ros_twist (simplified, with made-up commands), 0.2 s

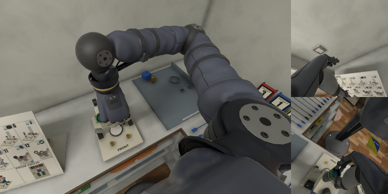R 352 -141 280, 50 -12 -86, -83 21 -51, 16, tips 15 31 124, 24 62 125, 6 62 125, -10 40 66, -21 39 60. L 548 200 444, 0 0 -100, -100 0 0, 96, tips 15 12 123, 21 -106 124, 4 -106 125, -13 -107 122, -28 -104 102. Base. Head -40 50. Camera 107 -49 644, 49 -41 -77, -64 -76 0

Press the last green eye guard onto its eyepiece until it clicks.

right_twist: {linear: {x: 0.010, y: 0.001, z: -0.016}, angular: {x: 0.00, y: 0.00, z: 0.00}}
right_gripper: {position: 0.017}
right_thumb: {thumb_x: 0.000, thumb_y: 0.000, thumb_z: 0.000}
right_index: {index_x: -0.005, index_y: 0.003, index_z: -0.001}
right_middle: {middle_x: 0.000, middle_y: 0.000, middle_z: 0.000}
right_ring: {ring_x: 0.000, ring_y: 0.000, ring_z: 0.000}
right_little: {little_x: 0.000, little_y: 0.000, little_z: 0.000}
left_twist: {linear: {x: 0.000, y: 0.000, z: 0.000}, angular: {x: 0.00, y: 0.00, z: 0.00}}
left_gripper: {position: 0.096}
left_thumb: {thumb_x: 0.000, thumb_y: 0.000, thumb_z: 0.000}
left_index: {index_x: 0.000, index_y: 0.000, index_z: 0.000}
left_middle: {middle_x: 0.000, middle_y: 0.000, middle_z: 0.000}
left_ring: {ring_x: 0.000, ring_y: 0.000, ring_z: 0.000}
left_little: {little_x: 0.000, little_y: 0.000, little_z: 0.000}
cmd_vel: {linear: {x: 0.000, y: 0.000}, angular: {z: 0.00}}
head: {pan: 0.00, tilt: 0.00}
